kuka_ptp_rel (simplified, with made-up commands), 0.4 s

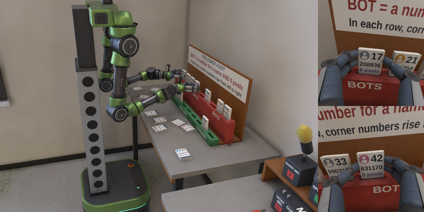R joints -17 -15 118 60 -25 31, 573 -73 174, 100 -2 0, -2 -100 1, 53, tips 0 -34 145, 12 36 147, -12 36 146. L joints 2 -17 120 75 -43 20, 574 165 181, 100 2 0, 2 -100 0, 53, tips 0 35 145, 12 -35 146, -12 -35 147. Torso joints 566. Base. Camera -157 -1624 824, 26 86 -43, 96 -29 1

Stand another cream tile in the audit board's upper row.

R: PTP_REL {A1 -0.01, A2 0.01, A3 -0.14, A4 0.23, A5 0.07, A6 -0.26}
R: GRIP(39.0)
R: SET_thumb({thumb_x 0.0, thumb_y -13.6, thumb_z 3.0})
R: SET_index({index_x 0.0, index_y 12.0, index_z 2.0})
R: SET_middle({middle_x 0.0, middle_y 12.0, middle_z 2.0})
L: PTP_REL {A1 0.03, A2 0.00, A3 -0.16, A4 0.17, A5 0.01, A6 -0.23}
L: GRIP(39.1)
L: SET_thumb({thumb_x 0.0, thumb_y 13.4, thumb_z 3.0})
L: SET_index({index_x 0.0, index_y -12.7, index_z 2.8})
L: SET_middle({middle_x 0.0, middle_y -11.8, middle_z 2.1})
